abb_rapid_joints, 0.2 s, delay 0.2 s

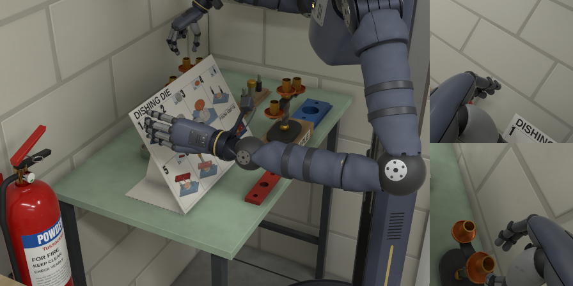R joints -13 46 24 99 63 -66 -24, 437 -498 213, 0 0 -100, 97 22 0, 42, tips 15 19 124, 24 75 126, 7 75 126, -10 40 66, -21 39 60. L joints -9 41 -23 113 19 7 82, 476 133 303, 36 -91 -18, -90 -29 -32, 96, tips 15 12 123, 21 -106 124, 4 -106 125, -13 -107 122, -28 -104 102. Torso joints 944. Base. Camera 451 1397 989, -5 -86 -51, -100 6 -2
T_ROB_R: MoveAbsJ [-13.0,46.5,24.1,98.8,63.2,-66.4,-24.3], vmax, fine, tool0;
T_ROB_R: g_MoveTo 41.5;
T_ROB_R: Set_thumb [15.0,18.7,124.1];
T_ROB_R: Set_index [23.6,75.2,125.7];
T_ROB_R: Set_middle [6.6,75.3,125.6];
T_ROB_R: Set_ring [-9.7,40.4,65.9];
T_ROB_R: Set_little [-21.5,39.4,59.6];
T_ROB_L: MoveAbsJ [-9.2,41.5,-22.7,113.3,19.3,7.0,82.2], vmax, fine, tool0;
T_ROB_L: g_MoveTo 96.0;
T_ROB_L: Set_thumb [15.0,12.0,123.1];
T_ROB_L: Set_index [21.1,-105.6,124.2];
T_ROB_L: Set_middle [4.0,-106.2,125.3];
T_ROB_L: Set_ring [-12.6,-106.9,121.5];
T_ROB_L: Set_little [-28.1,-104.4,102.2];
Set_torso [943.7];
Set_base [0.0,0.0,0.0];

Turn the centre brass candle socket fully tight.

T_ROB_R: MoveAbsJ [-13.0,44.3,21.9,95.7,62.1,-63.0,-27.1], vmax, fine, tool0;
T_ROB_R: g_MoveTo 30.7;
T_ROB_R: Set_thumb [15.1,23.8,123.9];
T_ROB_R: Set_index [23.6,70.7,125.1];
T_ROB_R: Set_middle [6.6,71.4,125.0];
T_ROB_R: Set_ring [-9.7,40.5,65.9];
T_ROB_R: Set_little [-21.1,39.3,59.0];
